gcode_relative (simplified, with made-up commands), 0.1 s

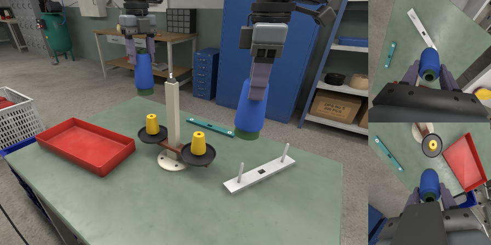R 326 -131 1019, 3 2 -100, 87 -48 2, 50. L 426 232 1019, 0 0 -100, 98 19 0, 50. Base. Camera 832 270 1171, -76 -38 -52, -45 90 -1

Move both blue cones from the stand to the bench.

T1 G91 G1 X-15.5 Y-15.6 Z-3.6 A-0.2 B0.2 C0.0 S40.4
T2 G91 G1 X-0.9 Y21.6 Z-3.2 A0.0 B0.0 C0.0 S40.8
